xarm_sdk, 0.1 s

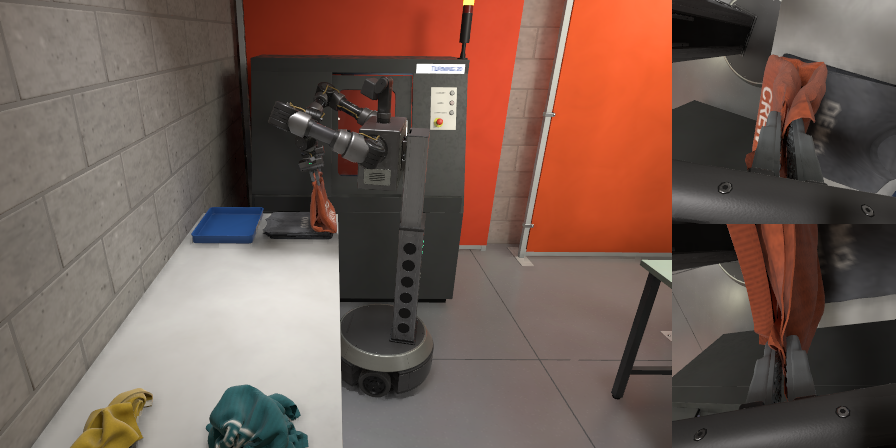R 391 -114 283, -23 -5 -97, 95 22 -24, 7. L 344 91 282, -23 -6 -97, 95 22 -24, 8. Base. Camera -195 2069 934, 20 -90 -39, -98 -22 1
right.set_servo_cartesian([391.3, -113.8, 282.8, -166.2, -0.2, 103.0])
right.set_gripper_position(53)
left.set_servo_cartesian([343.6, 91.0, 281.8, -166.2, 0.0, 103.2])
left.set_gripper_position(60)
base.move(0.0, 0.0, 0.0)

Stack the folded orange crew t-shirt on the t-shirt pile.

right.set_servo_cartesian([402.0, -110.2, 267.4, -165.2, -0.1, 103.5])
right.set_gripper_position(38)
left.set_servo_cartesian([354.9, 95.0, 266.7, -165.1, 0.3, 103.2])
left.set_gripper_position(43)
